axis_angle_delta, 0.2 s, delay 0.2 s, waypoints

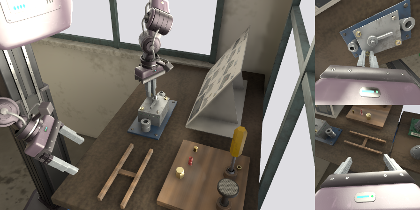R 328 -111 937, 52 44 -73, 64 -77 0, 98. L 281 293 897, 0 1 -100, -21 -98 -1, 12. Base. Camera 788 -380 1463, -46 66 -60, 82 58 0

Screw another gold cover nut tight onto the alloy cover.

right position: 0.0 -0.1 0.0; rotation: 0.92 0.38 0.08 0.1
left position: 0.0 0.0 0.0; rotation: 0.00 0.00 -1.00 49.3; gripper: 0.0
